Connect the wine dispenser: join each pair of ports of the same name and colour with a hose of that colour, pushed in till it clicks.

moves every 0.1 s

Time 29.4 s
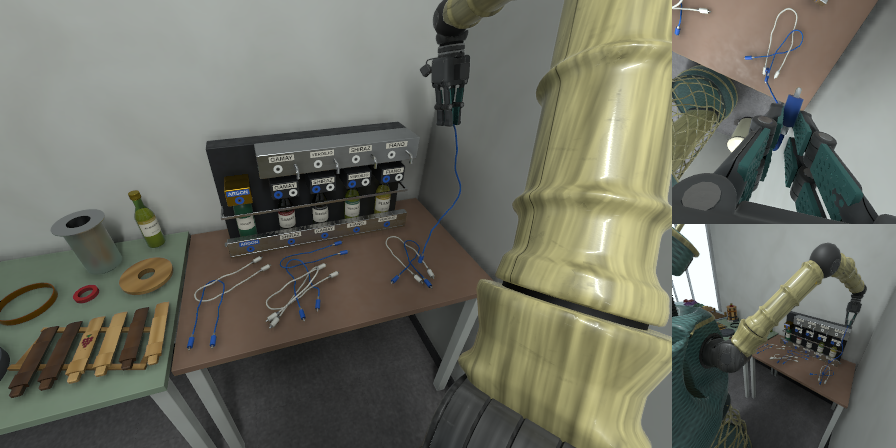C537 R576564454511597478590500543014e571481349 E458537

hold
R501501501
hold
hold
hold
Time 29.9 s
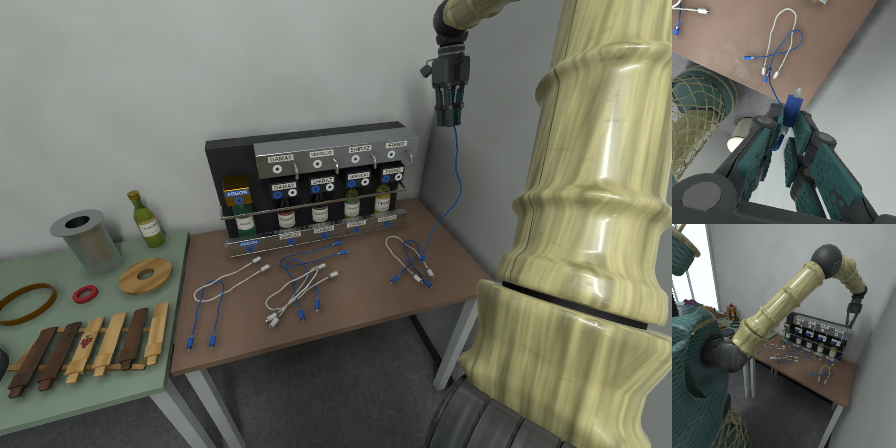C537 R576565454510597478590500543014e570481348 E458537

hold
hold
hold
hold
hold
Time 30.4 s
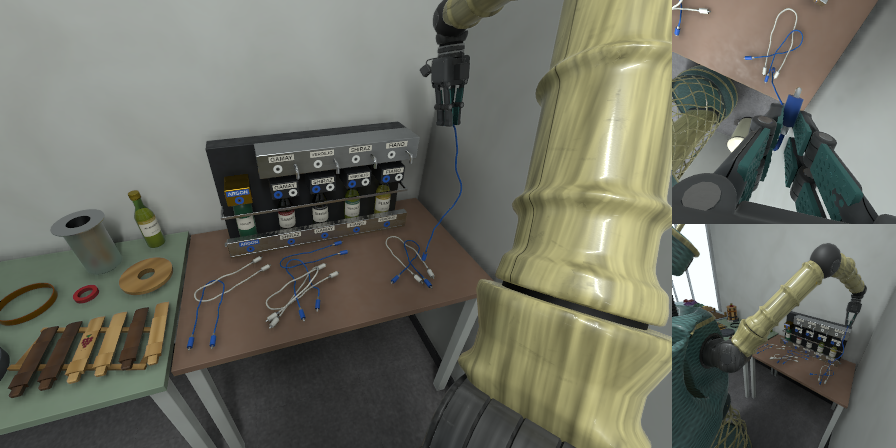C537 R576564454511597478590500543014e571481349 E458537

hold
hold
hold
hold
hold
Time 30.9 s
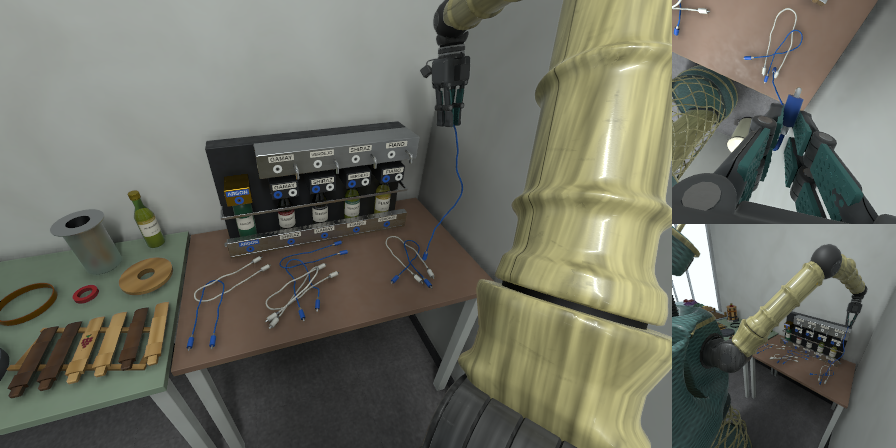C537 R577565454510597478590500543014e571482349 E458537

hold
hold
hold
hold
hold
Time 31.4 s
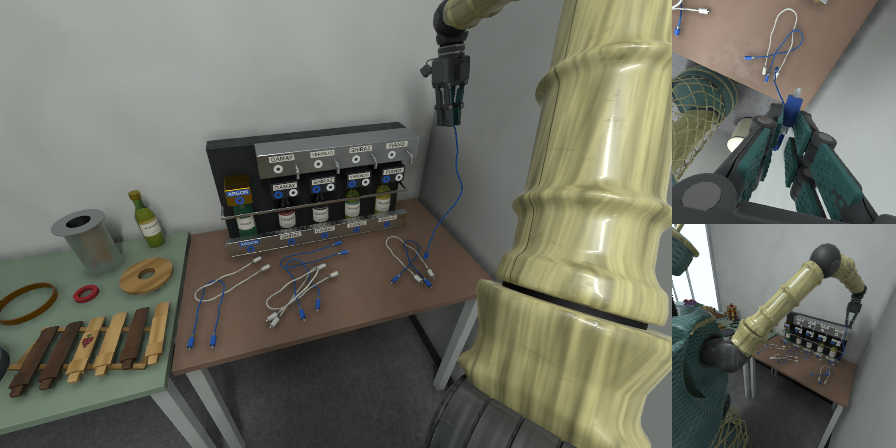C537 R577564454511597478590500543014e571482349 E458537

hold
hold
hold
hold
hold
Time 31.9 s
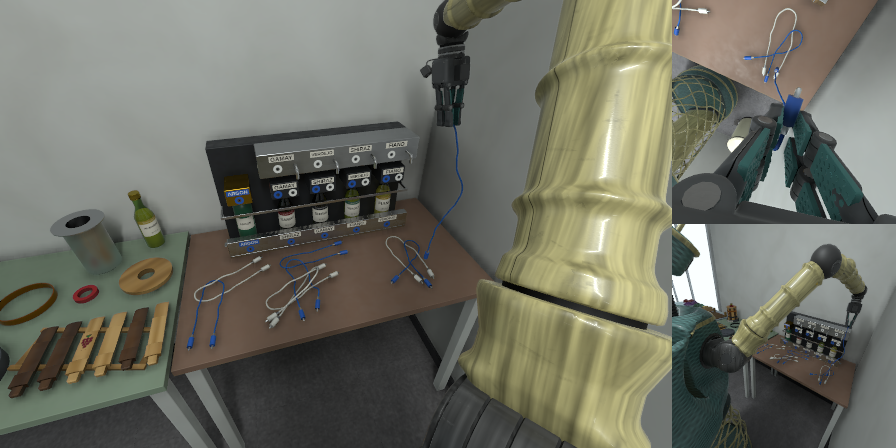C537 R577565454510597478590500543014e571482349 E458537

hold
hold
hold
hold
hold
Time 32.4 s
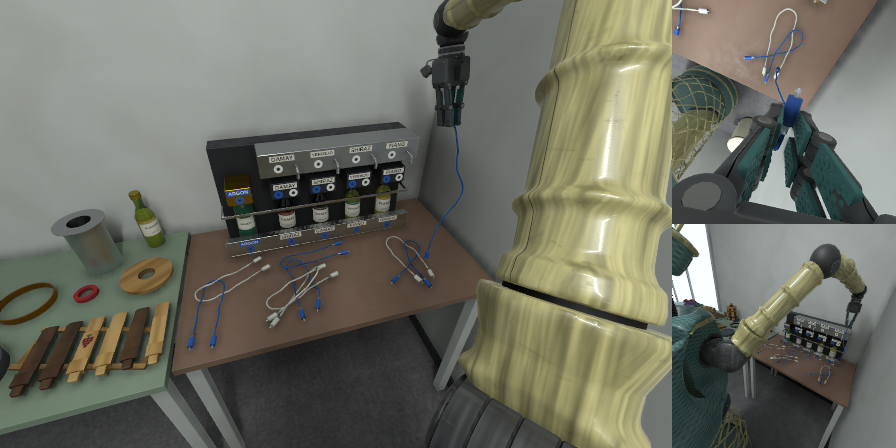C537 R577565455510597478590500543014e571482350 E458537

hold
hold
hold
hold
hold
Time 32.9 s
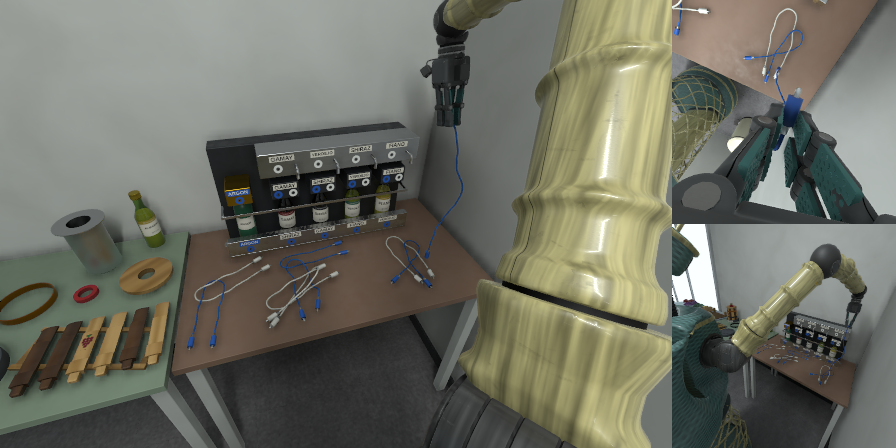C537 R577565455511597478590500543013e571482350 E458537

hold
R490500495e488494497
R478500490e475487494
R464500484e473484490
R454499479501500500500
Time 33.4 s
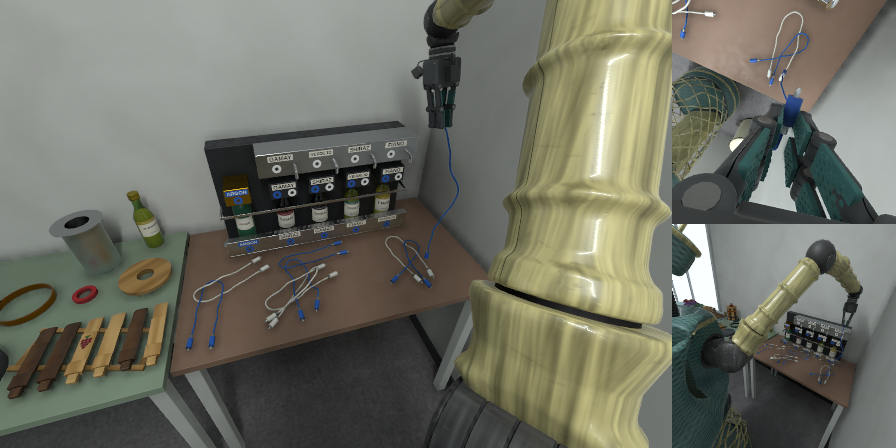C537 R567566450511597478590500543013e562477345 E458537

R449499475
R447501474502501501500
R446506475503502501500
R449512478503502501500
R455522481503502501500
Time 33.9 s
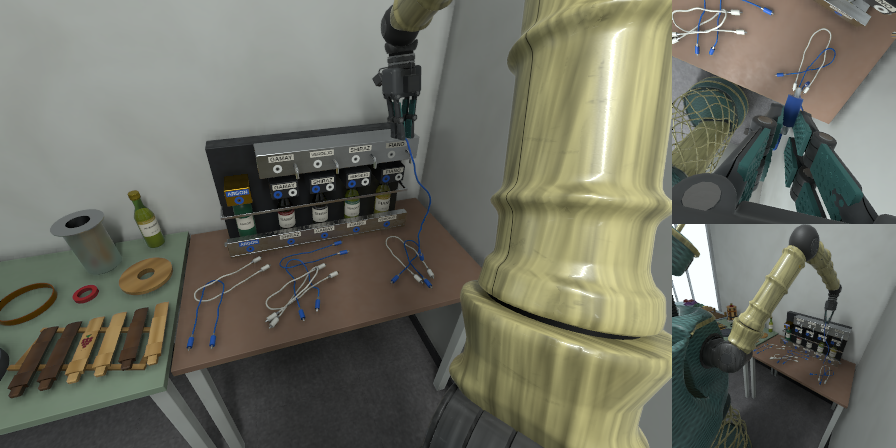C537 R540568439510598483591498541013e550468338 E458537

R464532485503502501500e486497497
R477545491504502502500
R487552495504502502500
R492554496504502501500
R493555497505502501500
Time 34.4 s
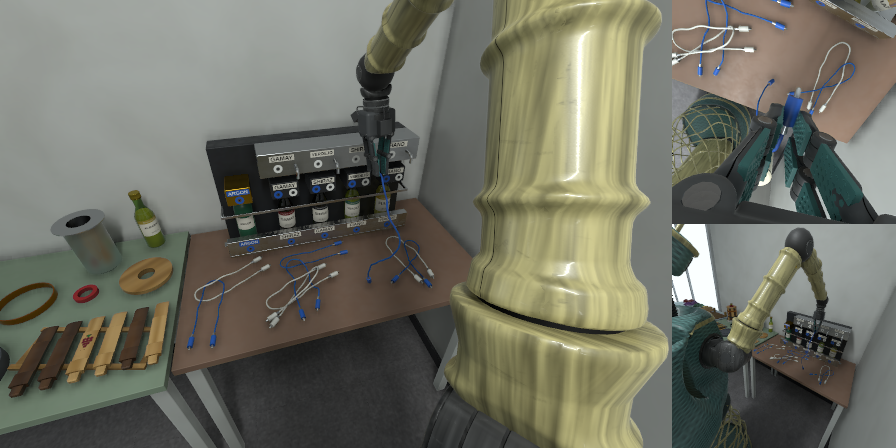C537 R528592434508599489593496537013e543470341 E458537

R493556498505502501500
R492555498504502501500
R490555498504502500500
R490555497505502500500
R491554499505502501500
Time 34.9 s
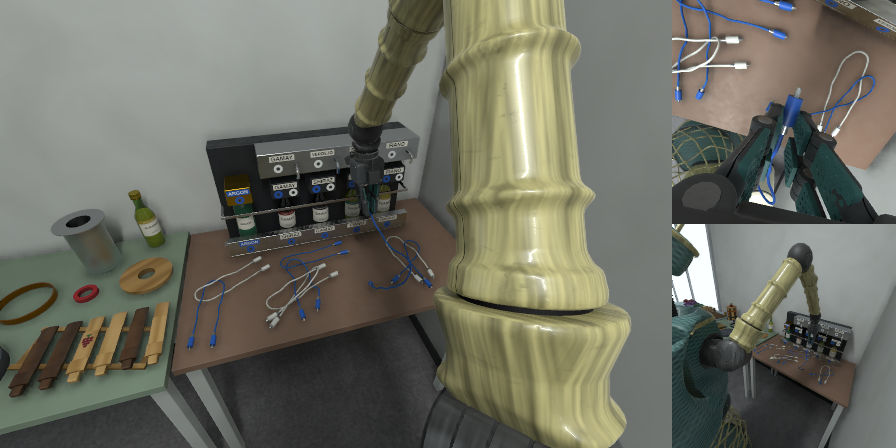C537 R523623432508600496594494533013e535479353 E458537

R494554502505502501500e489526527
R497555507505502500500
R500555511504502500500
R506552516504501501500
R511549522504501501500
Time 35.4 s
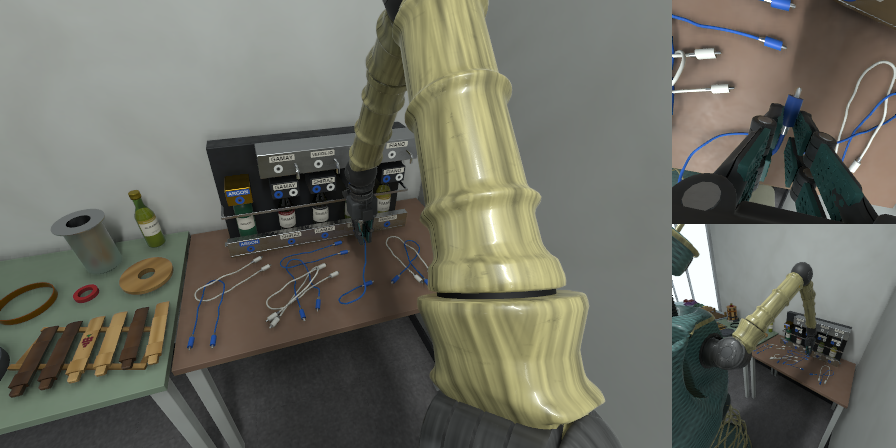C537 R522653437507600503595492529013e529496369 E458537

R514545528504501500500
R514541534504501500500
R509534537
R504527537
R500517533
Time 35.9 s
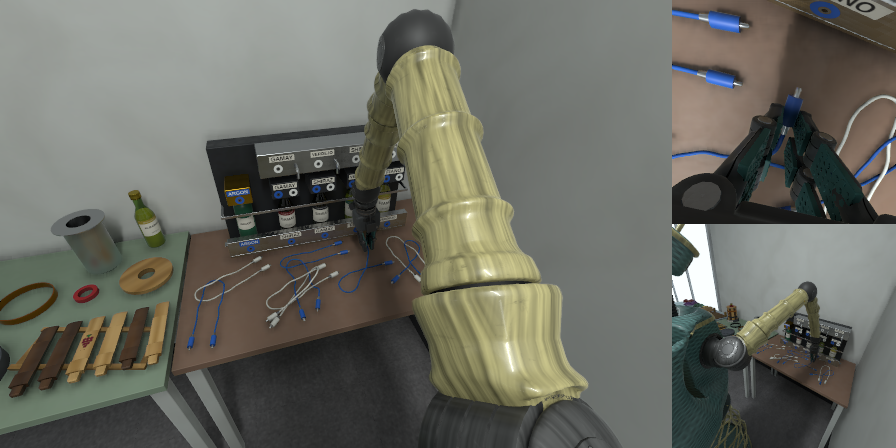C537 R527675455507600507596491527013e530518383 E458537

R496509526
R496503517
R498500508501500500500
R500499503
hold
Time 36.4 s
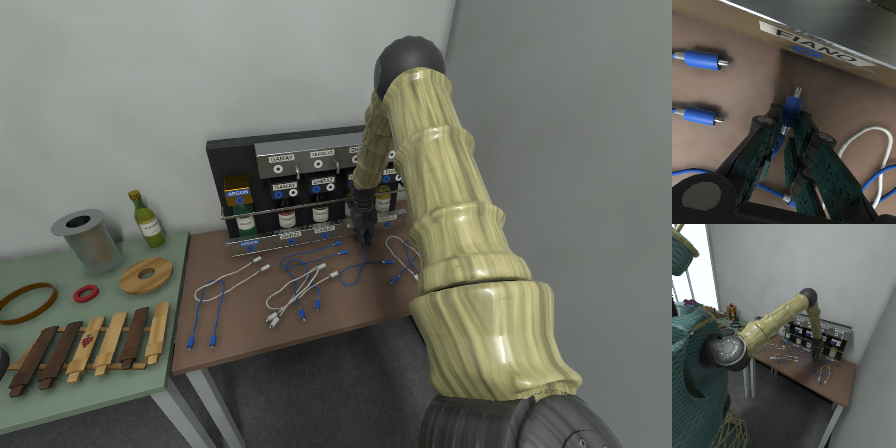C537 R526678463507599508596491527013e530524386 E458537

hold
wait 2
R500499500
R501500502
R502501502
hold
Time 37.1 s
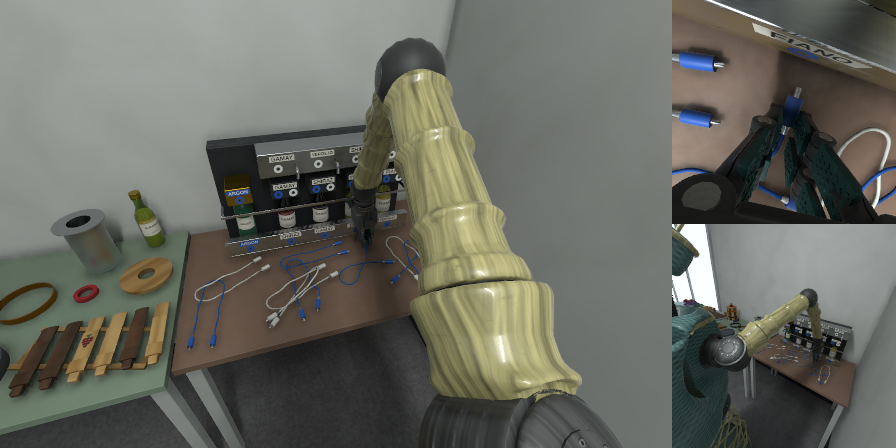C537 R527678464507599508596491527013e531525386 E458537

hold
hold
R493498507
R489497514500501500500
R491498512
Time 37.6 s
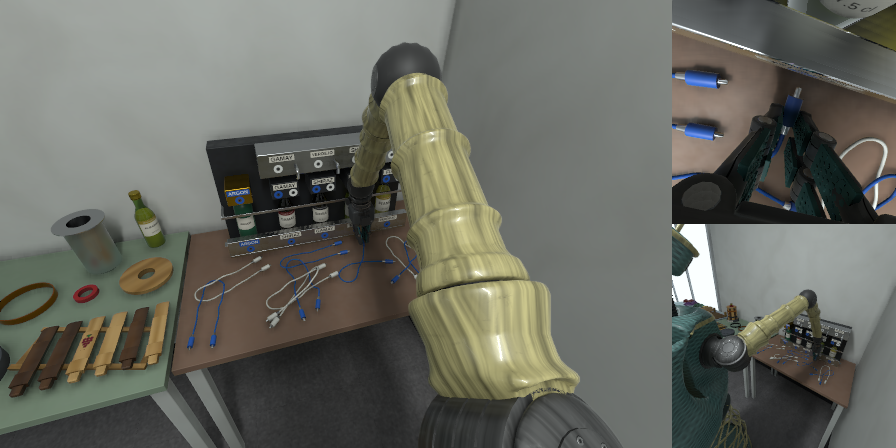C537 R524677468507599508596491527013e529527387 E458537

R496500507
R498499505
R498498506501500500500
R497499509
R496500511502500500500
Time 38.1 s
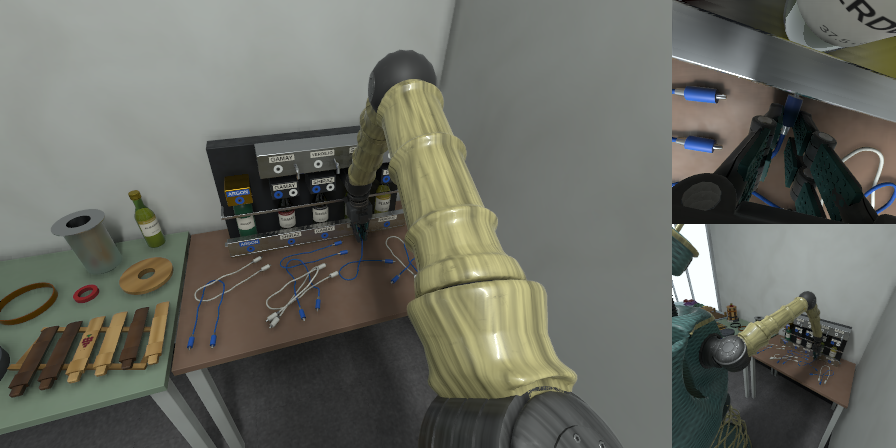C537 R523678471507599507596491526013e528529388 E458537

R496499514503500501500
R495498516
R496498513503500501500
hold
hold
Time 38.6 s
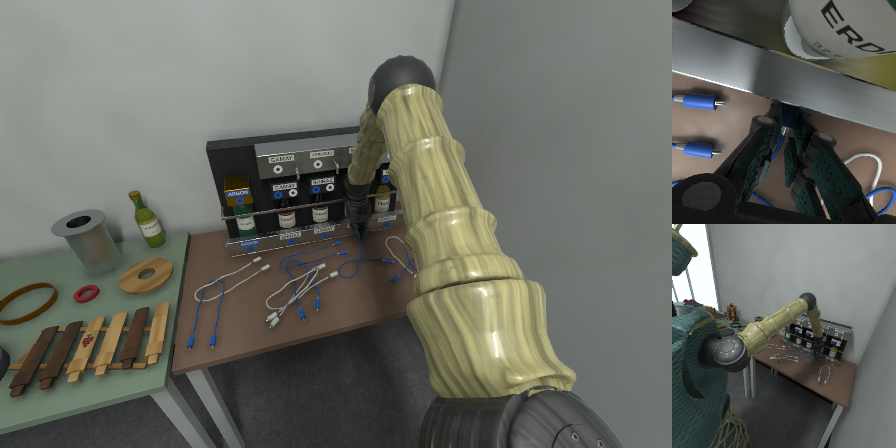C537 R523678473507600507596492526013e528532390 E458537

R498499504503500500500
R500499498502500500500
R501499496
hold
hold
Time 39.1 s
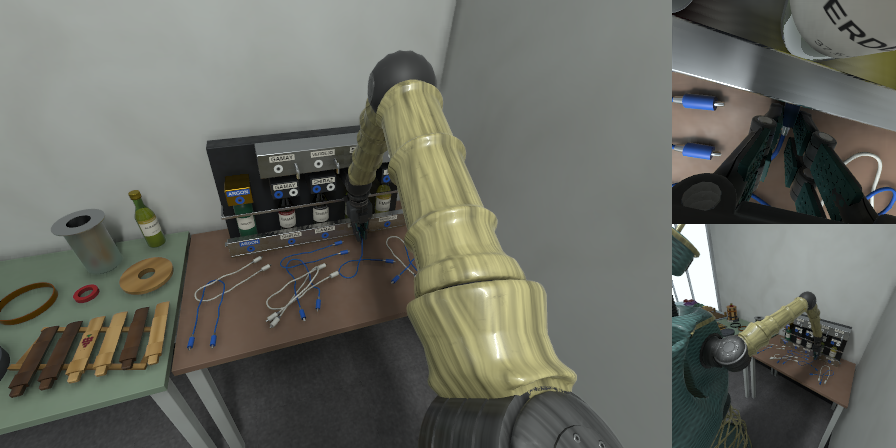C537 R523678472507599509596491526013e528530388 E458537

R499498497499499500510
hold
hold
hold
R500499498
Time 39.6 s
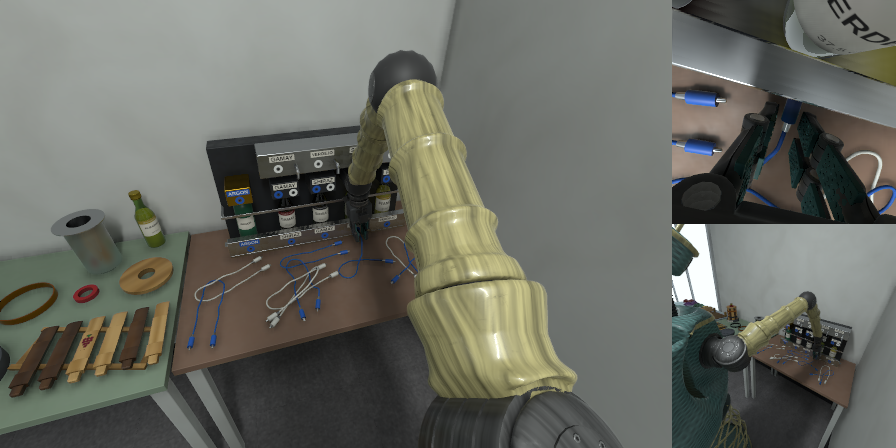C537 R523677472507599508596491527024e528530388 E458537

R502496490
R505491480500501500500
R508486468501507500500
R508484461500515500510
R507485462500525500500
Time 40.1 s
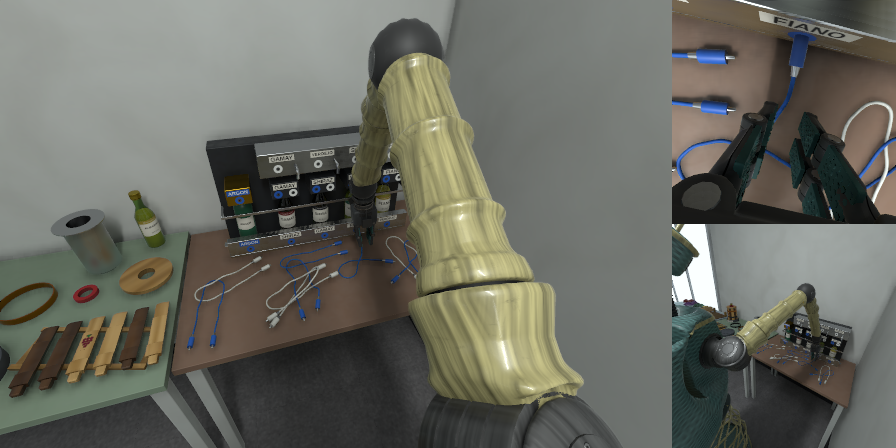C537 R526672457508599507599492511031e527519383 E458537

R505488468500534501500
R503490475500537501500
R503491479500538501500
R504492482500538501500e480492492
R505493484500538500500e482494493
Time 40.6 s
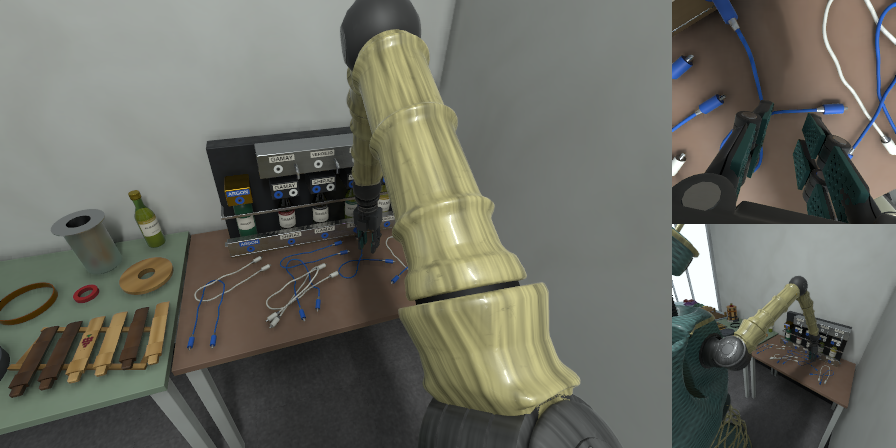C537 R529667445509600502583494444033e516510377 E458537

R507494486501538500500e482496494
R509494488501537500500e483498494
R511495489501537501500e485499495
R514495491501537500500e486501497
R517496492501537500500e488503499
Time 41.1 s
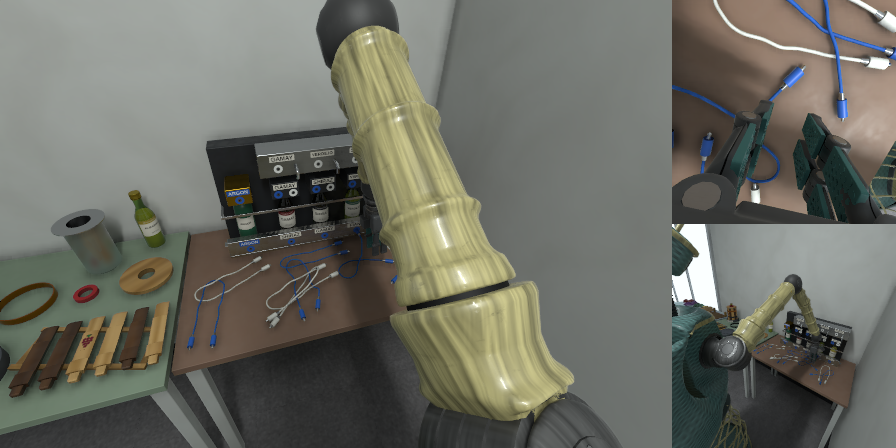C537 R535664439508600497525495403033e507509374 E458537

R519498494501537500500e490505500
R521498495501537500500e492507502
R524498497501538499500e494508503
R526500498501538499500e496511505
R528501499501537499500
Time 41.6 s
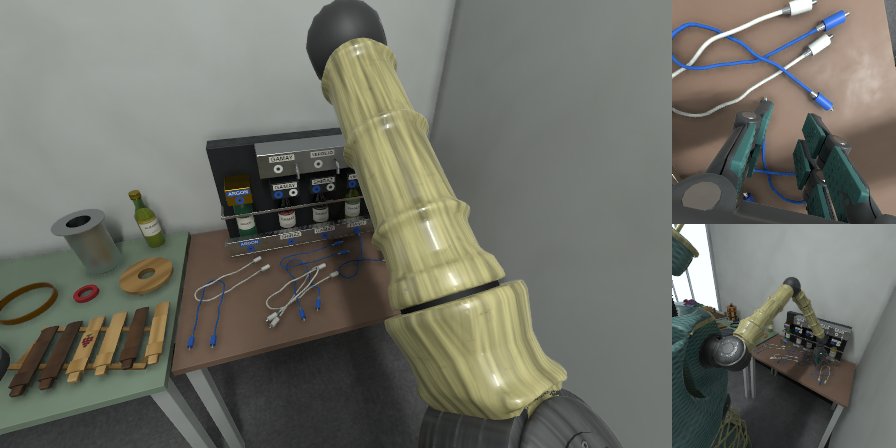C537 R548664437505600494455497411034e504512376 E458537

R529500499501537499500
R530501498501537499500
R532501497501537499500
R535501496501537499500
R538502494500534499500
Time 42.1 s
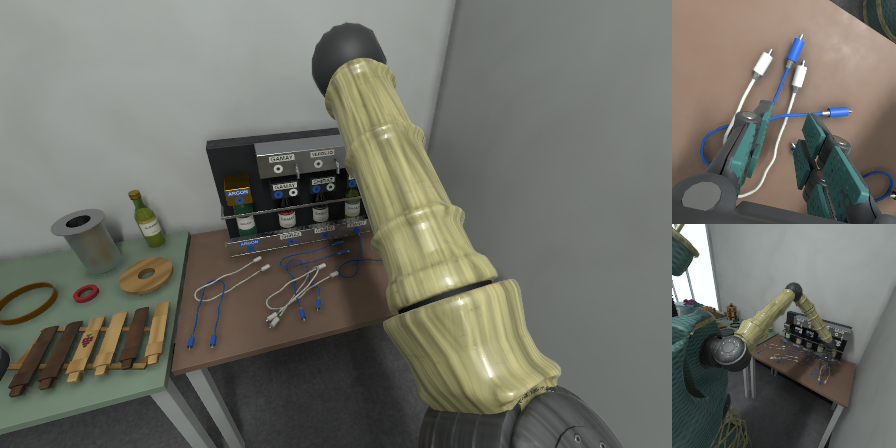C537 R566665436502600492408499461034e505520380 E458537

R539503492500529499500
R531508492500519499500
R519511494500509499500
R509510496
R502507498
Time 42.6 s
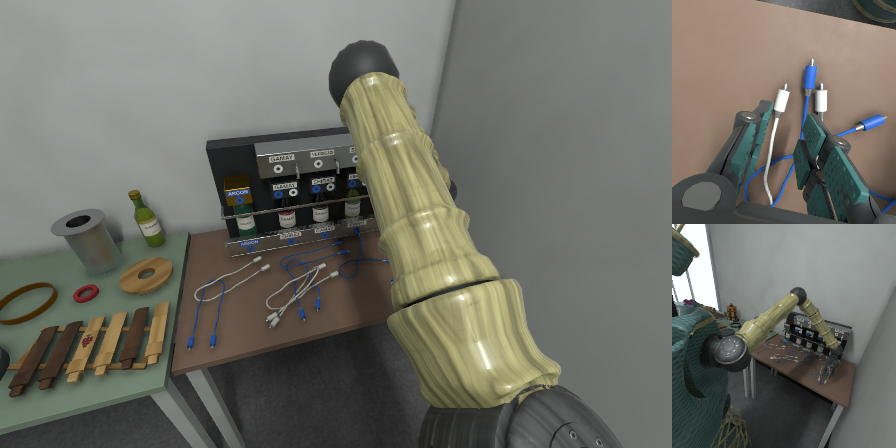C537 R578670432501600491401500485034e511526384 E458537

R499503499500500500500
hold
hold
R502505501
R504512503501499500500
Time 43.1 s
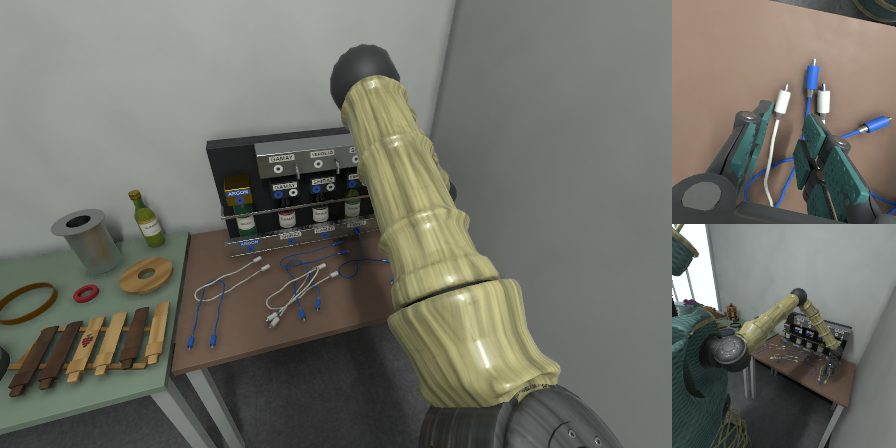C537 R578672433501600491401500485034e512527385 E458537

R504520503501498500500
R502524502500498500500
R501521500
R500516499
R500509499501499500500
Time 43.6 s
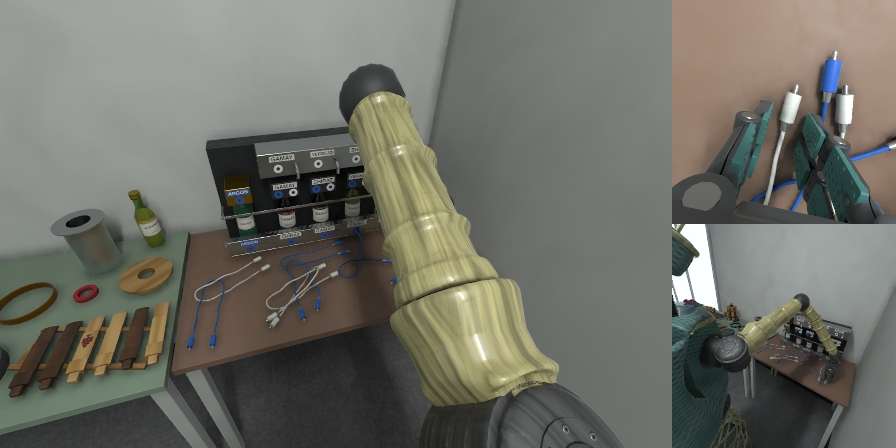C537 R579683434501600491401500483034e516535388 E458537

R499504500
R499501500
hold
hold
R499501500500500500467
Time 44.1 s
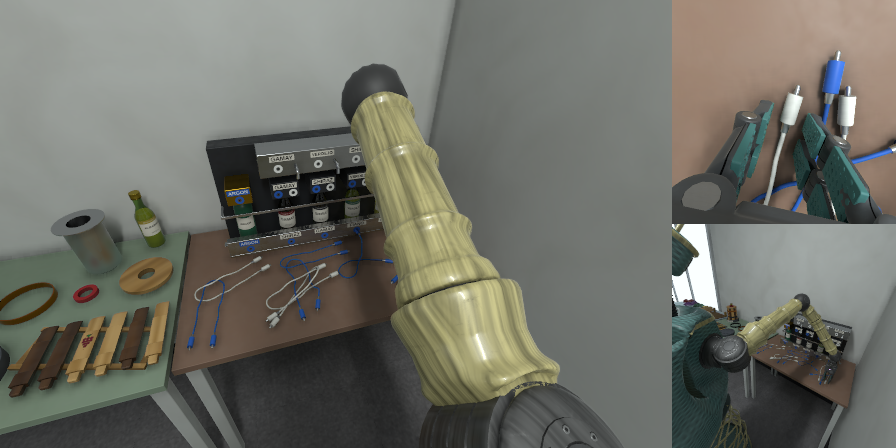C537 R579683434501600492402499482033e517535389 E458537

hold
hold
hold
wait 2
R500495500
R500485500
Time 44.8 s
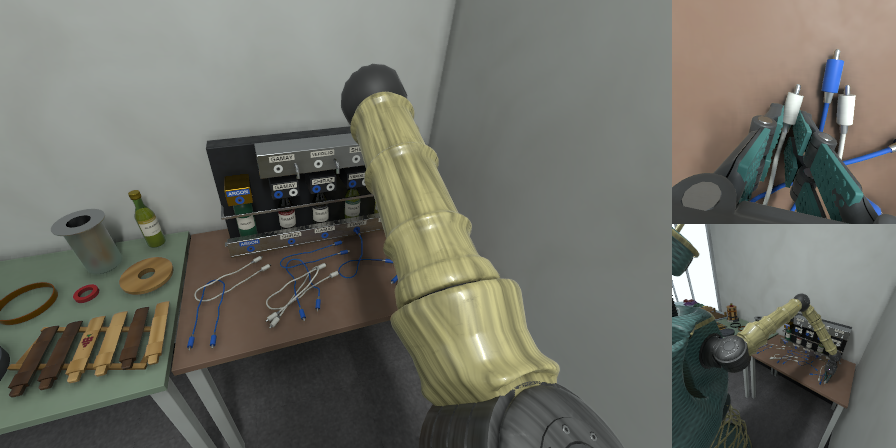C537 R579683434501600492402500482013e516534388 E458537

R499472501500499500500
R497459503500496500500
R494452508501489500500
R491450513502481500500e490468484
R489452515502475500500e494468483
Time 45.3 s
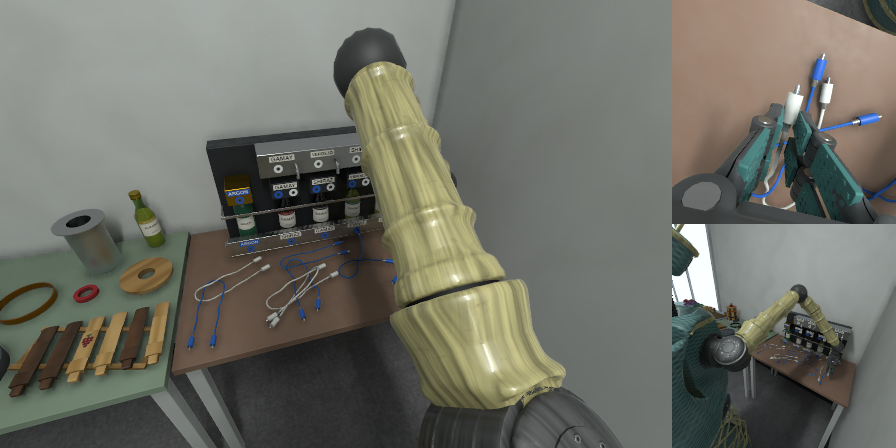C537 R577662438502600494406500466013e512520382 E458537

R488456515502470501500e504466482
R488459513502466502500
R489460511502465503500
R489461509502465503500
R490461508502465503500
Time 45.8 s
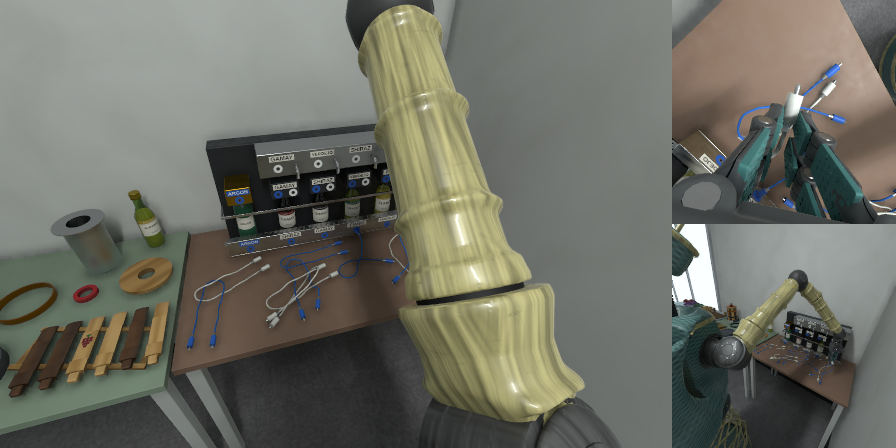C537 R571639445500600500444500417013e519501371 E458537

R491461508501465503500
R492461507501465503500
R493461507500465504500
R494461506499464504500
R496461505499464504500
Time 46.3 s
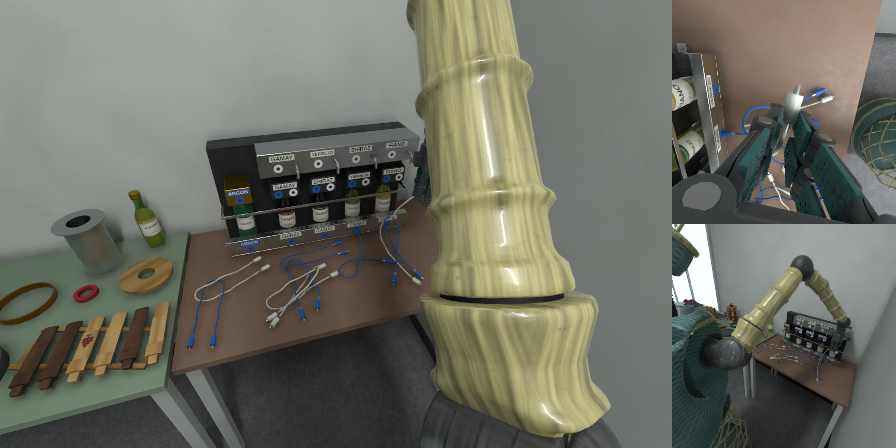C537 R567618449494600499509500400013e533486361 E458537

R498460505499465504500
R500459505498465503500
R501459504498465503500
R502459504497465503500
R504459504497465503500
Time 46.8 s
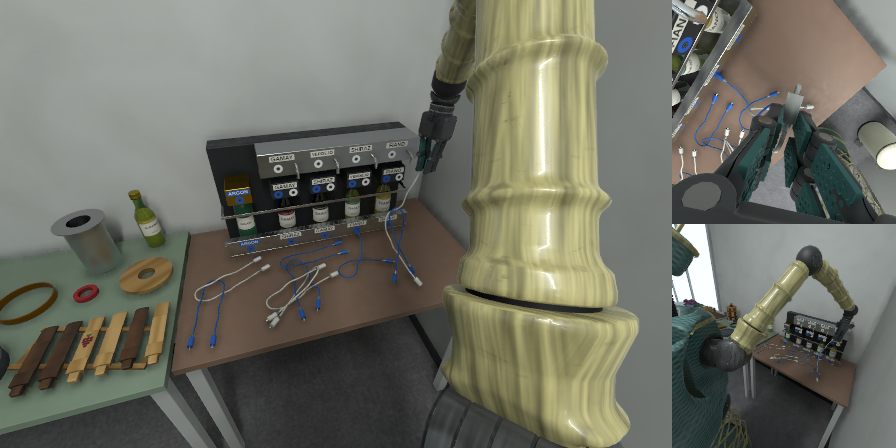C537 R567595452490599491569500428013e549480354 E458537

R505459504497465502500
R506459503496464502500
R510458504496464501500
R515458506496465500500
R523461509496467500500
